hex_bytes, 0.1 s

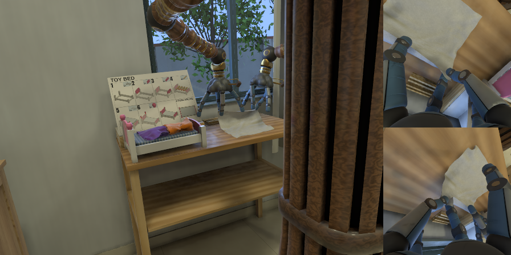R 324 286 1399, -32 94 -12, -88 -34 -32, 0, tips 0 -8 181, 116 0 177, -2 7 182, -115 0 177. L 129 287 1327, 0 100 -1, 14 -1 -99, 0, tips 0 9 181, 116 0 177, 0 -7 183, -116 1 177. Base. Camera 1144, -2 26 97, 100 8 0

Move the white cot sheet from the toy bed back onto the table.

82480A7F8800800800FFF80080080080080080080080080080080080080F82B80081A7F4802FFF800800800800800800800800800800800800800800800
